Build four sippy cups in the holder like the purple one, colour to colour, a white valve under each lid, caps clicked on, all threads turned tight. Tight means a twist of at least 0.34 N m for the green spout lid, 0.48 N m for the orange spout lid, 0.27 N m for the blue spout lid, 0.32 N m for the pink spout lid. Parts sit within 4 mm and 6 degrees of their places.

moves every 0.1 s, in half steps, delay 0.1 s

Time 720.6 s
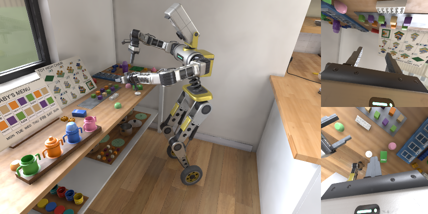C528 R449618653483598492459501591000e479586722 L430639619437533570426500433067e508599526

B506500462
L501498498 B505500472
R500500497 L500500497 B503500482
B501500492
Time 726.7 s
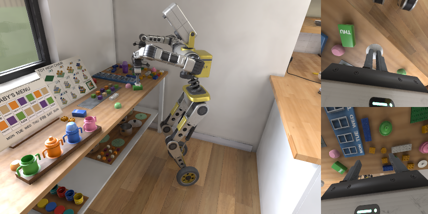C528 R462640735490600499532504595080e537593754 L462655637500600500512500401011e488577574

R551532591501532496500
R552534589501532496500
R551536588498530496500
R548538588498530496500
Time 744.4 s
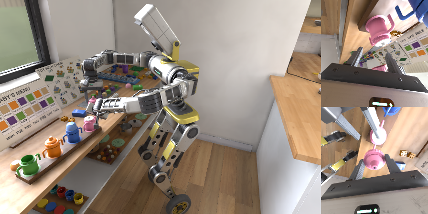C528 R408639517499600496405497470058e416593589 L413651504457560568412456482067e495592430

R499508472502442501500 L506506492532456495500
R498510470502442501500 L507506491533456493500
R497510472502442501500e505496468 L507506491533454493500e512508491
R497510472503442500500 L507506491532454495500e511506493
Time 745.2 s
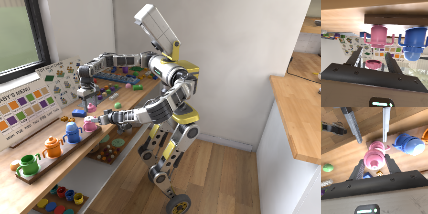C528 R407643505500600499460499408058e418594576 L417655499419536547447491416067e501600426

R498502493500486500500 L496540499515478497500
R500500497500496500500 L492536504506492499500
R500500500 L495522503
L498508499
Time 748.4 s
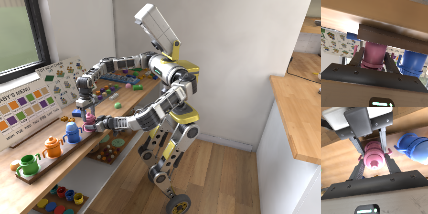C528 R403657505498600500441499420058e418601575 L403667505413533538460500408057e490612437

R500504500497606500500
R500504500497606500500
R500504500497606500500e500506500
R498504499497608500500
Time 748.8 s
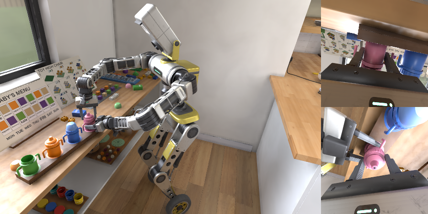C528 R403657505499600501401499486058e418602575 L403667505413533538460499408057e490612437

R498504499497608500500
R498504499497606500500e499500502
R500504500498606503500
R500504500498606503500
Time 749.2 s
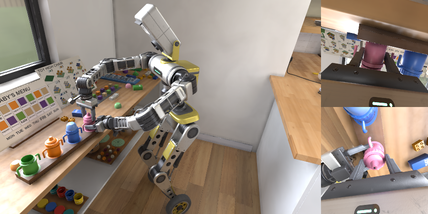C528 R404657505499600500421499562058e418603575 L403667505413532538460500408057e490613436

R500504500499606502500
R499504502497606500500
R499504502497606500500
R500504500499608502500e502506501
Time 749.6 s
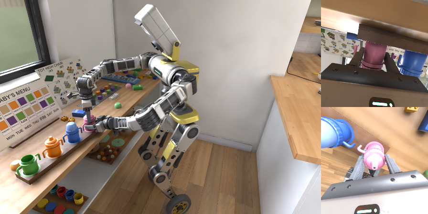C528 R404658505499600500489500599058e419605575 L403667505413533538460499408057e490612436

R500504500499608502500
R500504500499606502500
R500504500497606500500e500504500
R500504500497606500500
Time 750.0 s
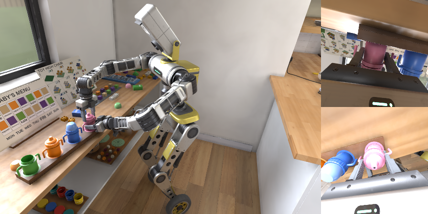C528 R404658505499600501556500583058e419606575 L403667505413532538460499408057e490612436

R500504500499602502500
R500504500499582502500
R500504500499558502500
R500504500499536502500
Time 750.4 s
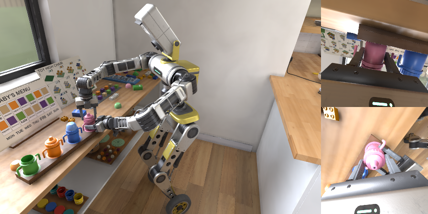C528 R404658505499600501596501527058e419607575 L403667505413532538460499408057e490613436

R500504500499520502513
hold
hold
R498498499500502500500
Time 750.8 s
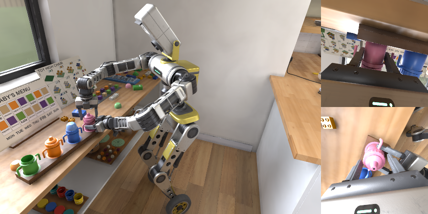C528 R404658505499600500598501518071e419608575 L403667505413533538460500408057e490612436

R498498499500494500500
R500498500500456500500e498490503
R500500500502414501500
R500500500502396501500
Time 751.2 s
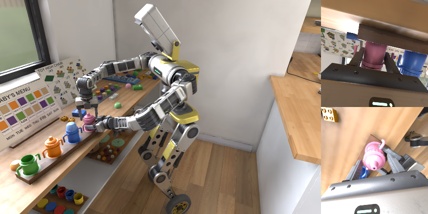C528 R403658505498600500587501549071e419607575 L403667505413533538460500408057e490612436

R500500500501394498500
R499500502503394500500e499492502
R500500500503392500500
R500500500503392500500
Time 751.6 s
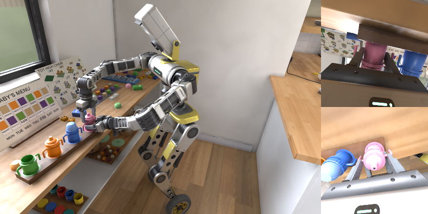C528 R403658505498600500534500594071e419606575 L403667505413533538460500408057e490612436

R500500500501394498500e499492502
R500500500501394498500
R500500500502394501500
R500500500502392501500e499492502
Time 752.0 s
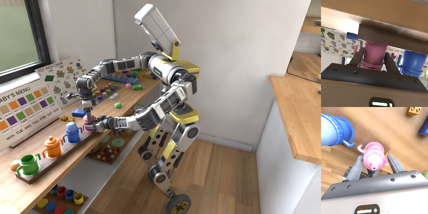C528 R403658505499600500455499589071e419604575 L403667505413533538460500408057e490612436

R500500500503392500500
R500500500501394498500
R500500500501394498500
R500500500503394500500e500492497
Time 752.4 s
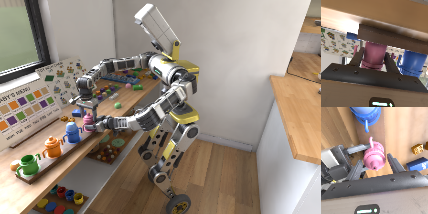C528 R403658505499600500404499528071e418603575 L403667505413533538460500408057e490612436

R500500500502392501500
R498500499500392500500
R500502500503394500500e500494497
R500500500503394500500
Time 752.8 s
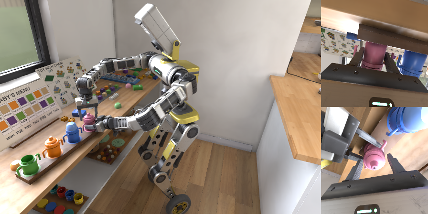C528 R403658505499600500414499449071e418602576 L403667505413533538460500408057e490612436

R500498500503394500500
R500500500500394500500
R500500500500392500500e499494502
R500500500503392500500
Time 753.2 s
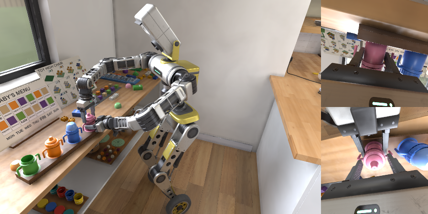C528 R403658505499600500488500401071e418601575 L403667505413533538460500408057e490612436

R500500500503398500500
R500502500500420500500
R500500500500444500500
R500500500500466500500
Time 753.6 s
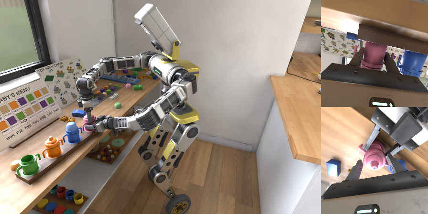C528 R403658505499600500548501412071e418601575 L403667505413533538460500408057e490612436

R500500500500482500500
R500500500500492500500
hold
hold
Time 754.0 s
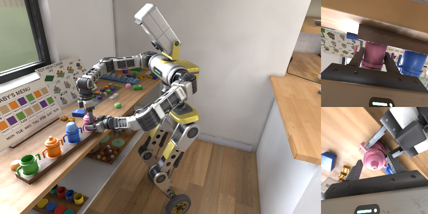C528 R403658505499600500555501417071e418601575 L403667505413533538460500408057e490612436

R500500500500500500480
hold
hold
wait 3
R500500500500544500500e500496500
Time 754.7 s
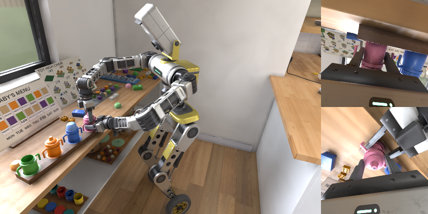C528 R403658505499600500555501417058e418601575 L403667505413533538460500408057e490612436

R500500500500586500500
R500500500499600502500
R500500500497602500500e499498502
R500500500497602500500
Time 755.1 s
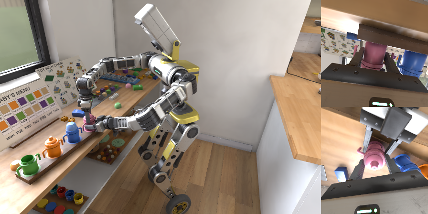C528 R403658505498600501507501400058e418601575 L403667505413532538460500408057e490612436

R500500500497602500500
R500500500497602500500
R500500500497602500500
R500502500499602502500e500498500
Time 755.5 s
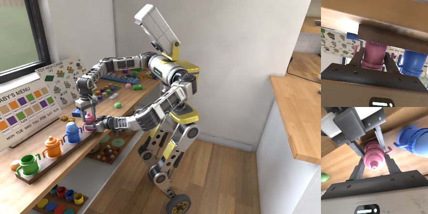C528 R403658505499600500428499430058e418602575 L403667505413532538460499408057e490612436

R498502499499602502500
R498502499499602502500
R498502499496602502500
R500502500498602503500
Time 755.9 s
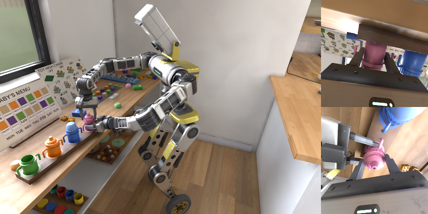C528 R403658505499600501400499491058e418602575 L403667505413532538460500408057e490613436

R497504500498602503500e500504503
R497504500499602502500
R497504500499602502500
R499504502498602503500
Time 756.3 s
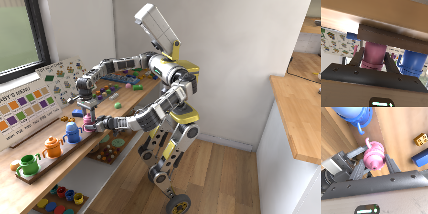C528 R403658505500600500423500563058e419604575 L403667505413532538460500408057e490613437

R499504502499600504500e499500502
R499506502500582503500
R499506502500564503500
R499504502500550503500
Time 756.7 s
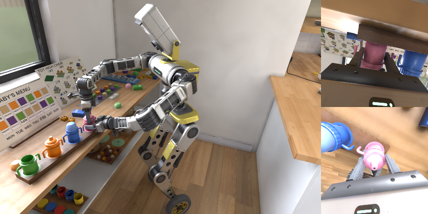C528 R404659505499600500483500599058e419604575 L403667505413532538460500408057e490613436

R499504502502540501500
R499504502500534500500
R500504500500530500500
R498504499
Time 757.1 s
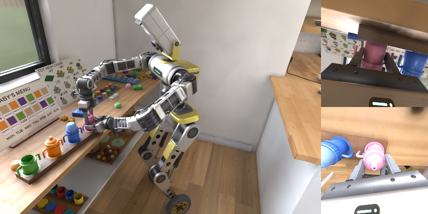C528 R404659505499600500512500599058e419605575 L403667505414533540458500409057e491613436

hold
R498504499499508502500
hold
hold
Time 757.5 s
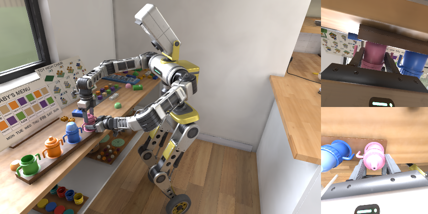C528 R404659505499600500518500598058e419605575 L403667505414533540458500409057e491612436

R500500500500500500500
hold
hold
hold
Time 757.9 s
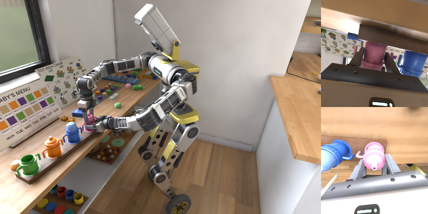C528 R404659505499600500517500598058e419605576 L403667505414533539459500409057e490612436

R500500500500502500516 L496502499500498500511
R500502500500504500500
R498504499500506500500 L498500499
hold
R501500498500502500500
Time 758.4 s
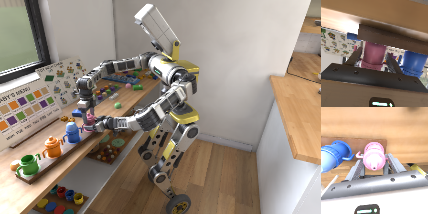C528 R403659505499600500520500598074e419606575 L403667505414533538459500409068e490612436

hold
R500500500
hold
hold
R500476500 L521494493
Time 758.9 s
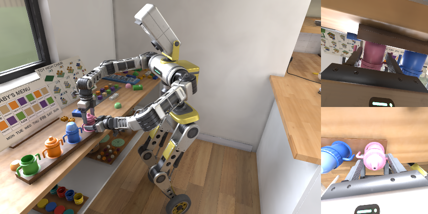C528 R403659505499600500520500598074e419606575 L403667505414533538460500409068e490612436

R500448503 L541482484
R500422510 L551460477
R494416523500502500500 L553442475497502500500
R484442556500504500500 L546436477488512503500
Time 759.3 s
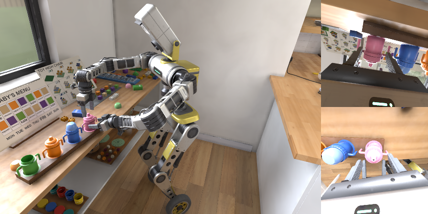C528 R403646506499600500520500598074e418601576 L412661501414533538459500409068e496609431

R475474587500504500490e488490580 L536444480476526501500
R468494602500504500500e491494592 L526462483468536503500
R468500602501504498500 L523478480465540503500
R469500601501504498500 L524488479463542502500
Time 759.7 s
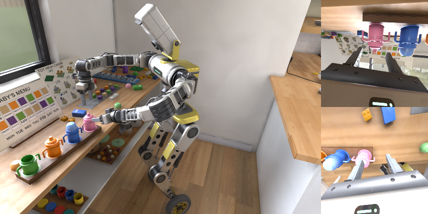C528 R397641525498600500524501597064e416598592 L420651497422540548442482421068e504593425

R470498603500506500500 L524486479462544503500
R471502605 L524490479460542502500
R474502604501504498500 L524490479460542502500e517468498
R481506605501506498500 L526490477462542503500e518482496
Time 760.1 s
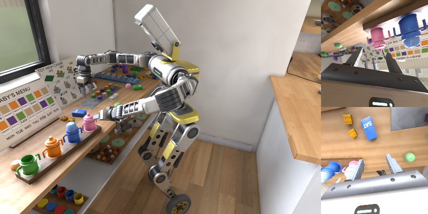C528 R390641551499600500527500596064e420599616 L426647491441556558419459457068e510581423

R491508605 L525492471463540502500e519486495
R501508605500504500500 L524490476463542502500
R509510606500506500500 L523488474462542503500
R515512604501506498500 L525488474462542503500
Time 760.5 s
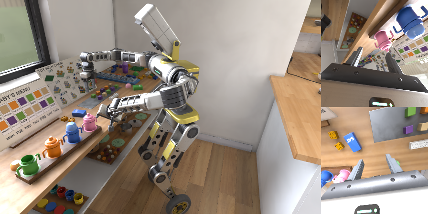C528 R390642572499600500531501595064e426599630 L431646486456570556413451492068e513579423

R521514603501504498500 L525488471460542502500
R527516602500504500500 L525490471462542500500
R532516601500504500500 L524488473463542502500
R536516600501504498500 L523488470462542503500e502484504
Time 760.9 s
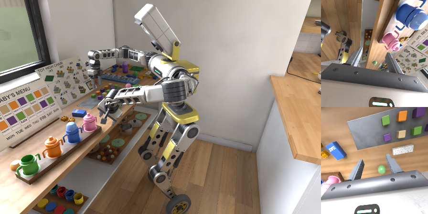C528 R396646597499600500534501594064e444597651 L437643479473586544420455539068e513573424

R539518596501506498500 L522488469462542503500
R542520596 L523488470463540502500
R544518596500504500500 L522486469462542503500
R546518594500504500500e588478533 L522486469460542502500
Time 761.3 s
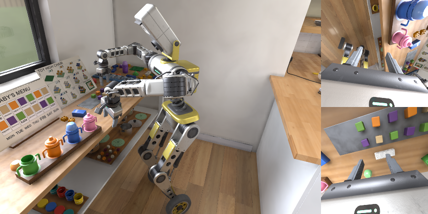C528 R404650616500600500537500593064e458593660 L441640473481594527436467570068e513570425

R547520593501504498500e584482525 L520486468463540502500
R550522592501504498500e580480517 L519486469463540502500
R552520592500504500500e584478513 L518486471465538503500
R554520590500504500500e581484507 L513490477473528502500
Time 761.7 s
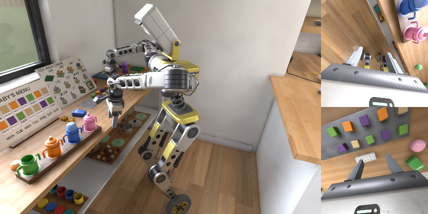C528 R416655640500600500540500592064e482587667 L446636465484599502466493594068e515563428

R554520590501504498500 L508492486483518502500
R555522589501504498500 L503496492492510501500
R555522589500504500500
R555520586500504500500
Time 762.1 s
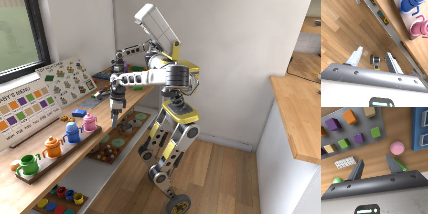C528 R428659659500600500543500590064e497584666 L447635463482598495475500597068e515562428

R552520579501504498500
R542516560
R529510541500502500500e524504496
R514504521e514508498
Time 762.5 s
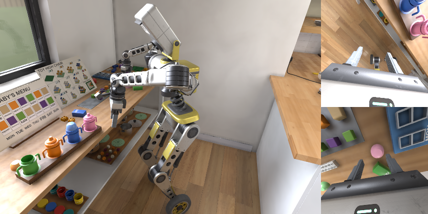C528 R437663672500600500545500589064e504583665 L447635463483598495475500597068e515562428

hold
hold
hold
hold
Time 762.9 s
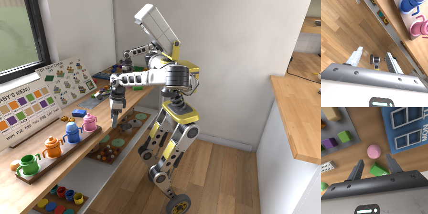C528 R438663674500600500545500589064e505584665 L447635463483598495475500597068e515562428

R498520499
R497542498
R497554498
R498558499
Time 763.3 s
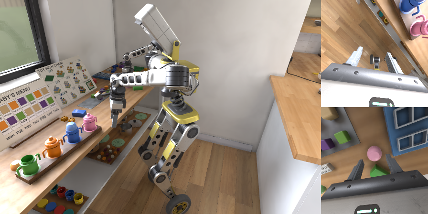C528 R438671674500600500545500589064e503585666 L447635463483598495475500597068e515562428

R500548500
R500534500
R500516500
hold
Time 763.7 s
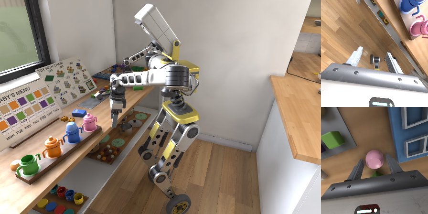C528 R438679674500600500545500589064e499587666 L447635463483598495475500597068e515562428

hold
R500500500502500501480
hold
hold
hold
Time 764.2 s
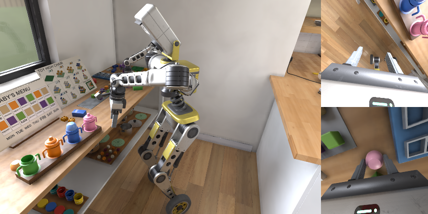C528 R438679674500600501545500589049e500587666 L447635463483598495475500597068e515562428

hold
hold
R500474500
R500446500e521492496
R498422496e525486494
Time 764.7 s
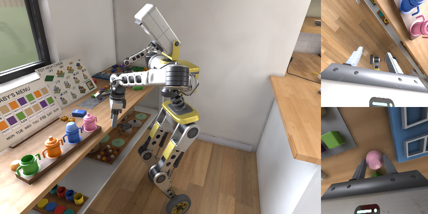C528 R438675674500600501545500589047e502586666 L447635463483598495475500597068e515562428

R493410487e521480493
R477422462500496497500e497482498
R457444435498492499500e472492503
R444466418500490500500e454502507
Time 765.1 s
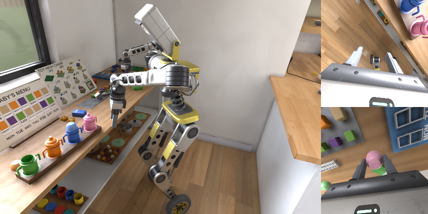C528 R434657668500600501543499590047e502582665 L447635463483598495475500597068e515562428

R442478412500488500500e438508508
R441482410500488500500e434510507
R442482412500488500500e426518503
R442484412500488500500
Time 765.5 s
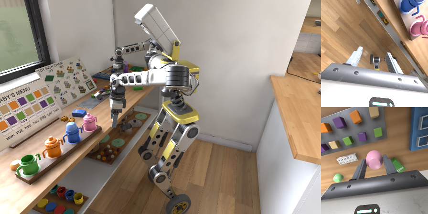C528 R423652651500600501536499593047e492584667 L447635463482598495475500597068e515562428

R441482410499488502500
R442482412499488502500
R443482410500488500500
R449484407500488500500
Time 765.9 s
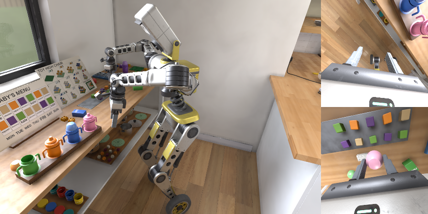C528 R408648629500600501526499596047e468590664 L447635463483598495475500597068e515562428

R454486406500488500500
R460486402500488500500
R465488399500486500500
R472490397499486502500
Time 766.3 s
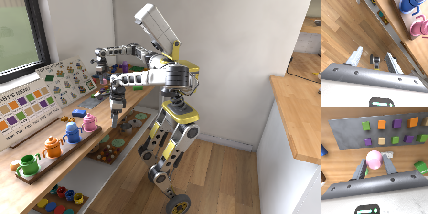C528 R399645607500600501517499599047e448596654 L447635463483598495475500597068e515562428

R477492396499486502500
R480494396500486500500
R486494395500486500500e434510428
R491494394499486502500e441502426
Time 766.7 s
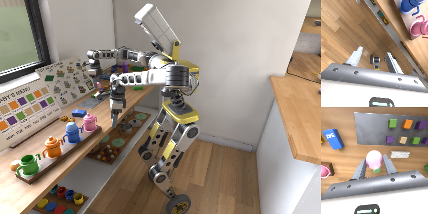C528 R394643587500600501508499600047e436600644 L447635463483598495475500597068e515562428

R497496394499486502500
R500498393498486499500
R503500393498486499500
R505500392500486500500
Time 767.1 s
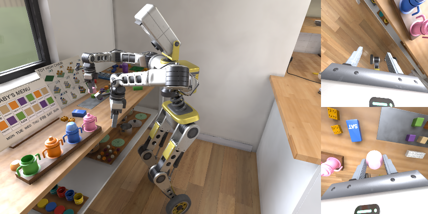C528 R393642563500600501497499600047e424601626 L447635463483598495475500597068e515562428

R510500393499484502500
R513502393499484502500
R514502394500486500500e485494409
R517502394500486500500
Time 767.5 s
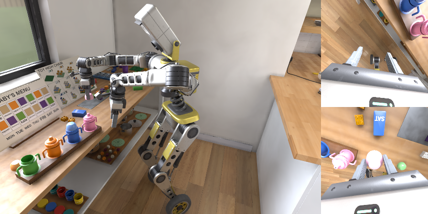C528 R395642539500600501485499599047e417602606 L447635463483598495475500597068e515562428

R520502394499486502500
R522506398499486502500
R520504406499486502500
R517502427500490500500
